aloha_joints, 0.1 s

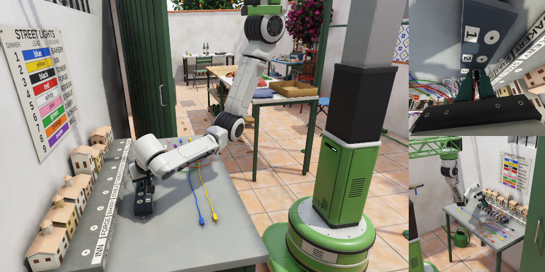R joints -16 19 -26 76 -26 -102 104, 808 114 62, 24 -53 -81, 92 40 1, 18. Torso joints 591. Base. Camera 681 929 562, -12 -92 -38, -99 15 -3
[-0.282, 0.326, -0.458, 1.318, -0.460, -1.781, 1.809, 0.19, 0.591, 0.000, 0.000, 0.000]

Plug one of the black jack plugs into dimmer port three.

[-0.282, 0.327, -0.458, 1.318, -0.459, -1.781, 1.809, 0.22, 0.591, 0.000, 0.000, 0.000]
